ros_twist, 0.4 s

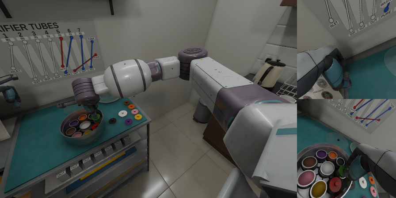R 740 -116 950, -1 0 -100, 96 -28 -1, 0, tips 21 44 153, 24 73 155, 9 56 79. L 1033 187 998, 0 -1 -100, -100 -7 0, 15, tips 24 -33 133, 26 -83 135, 8 -54 93. Base. Camera 196 -55 1421, 60 -50 -62, -64 -77 0

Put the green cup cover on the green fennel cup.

right_twist: {linear: {x: -0.002, y: -0.013, z: -0.045}, angular: {x: 0.02, y: -0.01, z: 0.00}}
right_gripper: {position: 0.000}
right_thumb: {thumb_x: 0.000, thumb_y: 0.000, thumb_z: 0.000}
right_index: {index_x: 0.000, index_y: 0.000, index_z: 0.000}
right_middle: {middle_x: 0.000, middle_y: 0.000, middle_z: 0.000}
left_twist: {linear: {x: 0.000, y: 0.000, z: 0.000}, angular: {x: 0.00, y: 0.00, z: 0.00}}
left_gripper: {position: 0.015}
left_thumb: {thumb_x: 0.000, thumb_y: 0.000, thumb_z: 0.000}
left_index: {index_x: 0.000, index_y: 0.000, index_z: 0.000}
left_middle: {middle_x: 0.000, middle_y: 0.000, middle_z: 0.000}
cmd_vel: {linear: {x: 0.000, y: 0.000}, angular: {z: 0.000}}
